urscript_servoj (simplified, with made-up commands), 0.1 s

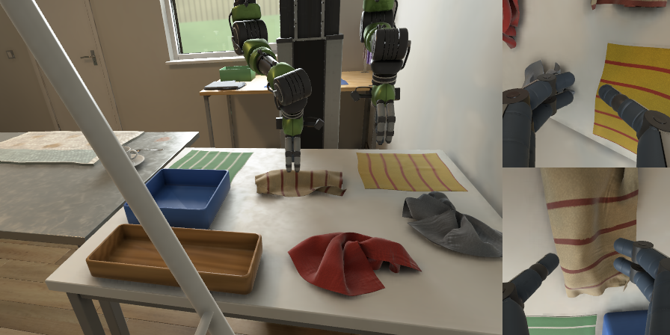R joints -29 6 72 15 -111 26, 381 -31 69, 7 0 -100, 100 7 7, 59, tips 0 -39 145, 12 38 146, -12 38 146. L joints -3 -18 110 1 -104 3, 380 208 143, 45 0 -89, -89 0 -45, 26, tips 0 22 145, 12 -21 146, -12 -21 147. Torso joints 810. Base. Camera 1228 40 451, -88 -21 -42, -19 98 -7
right: servoj([-0.5026, 0.1086, 1.2568, 0.2593, -1.9411, 0.4542])
right: rq_move(135)
right: set_thumb([0.000, -0.039, 0.145])
right: set_index([0.012, 0.038, 0.146])
right: set_middle([-0.012, 0.038, 0.146])
left: servoj([-0.0495, -0.3196, 1.9131, 0.0158, -1.8214, 0.0540])
left: rq_move(202)
left: set_thumb([0.000, 0.022, 0.145])
left: set_index([0.012, -0.021, 0.146])
left: set_middle([-0.012, -0.021, 0.147])
set_torso([0.810])
set_base([0.000, 0.000, 0.0000])

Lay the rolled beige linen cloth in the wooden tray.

right: servoj([-0.5288, 0.1051, 1.2435, 0.2861, -1.9346, 0.4773])
right: rq_move(134)
right: set_middle([-0.012, 0.038, 0.147])
left: servoj([-0.0171, -0.3868, 1.9762, 0.0063, -1.7837, 0.0203])
left: rq_move(201)
left: set_middle([-0.012, -0.022, 0.147])
